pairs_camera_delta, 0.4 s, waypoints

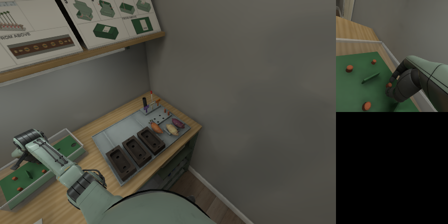R -714 267 699, -5 69 72, -98 -16 8, 9, tips 19 37 148, 21 76 150, 9 54 80, -13 50 72. Base. Camera 748, 0 -70 -71

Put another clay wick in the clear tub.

position x=+20 y=-37 z=-22 grip=+1 thumb thumb_x=+0 thumb_y=-1 thumb_z=+0 index index_x=+0 index_y=+1 index_z=+0 middle middle_x=-1 middle_y=-2 middle_z=+9 ring ring_x=+0 ring_y=-1 ring_z=+6 | base forward=+1 left=+0 turn_left=+0.0
